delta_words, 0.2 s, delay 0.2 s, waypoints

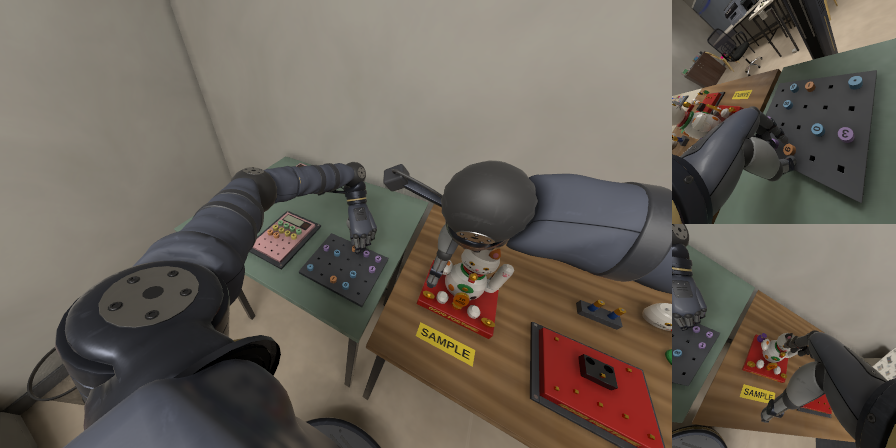R 195 331 258, 0 100 0, 67 0 74, 96, tips 15 -12 123, 21 106 124, 4 106 125, -13 107 122, -28 104 102. L 61 572 495, 0 100 -3, -23 2 97, 12, tips 15 -28 124, 15 -66 126, 6 -44 74, -10 -40 66, -21 -39 59. Base. Camera 602, 0 69 72, 100 0 0

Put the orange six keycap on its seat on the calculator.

R right 0 L down 2 tipaway 0 close 5t500496500i500505500m500500500r500500499l500500500 B500500500
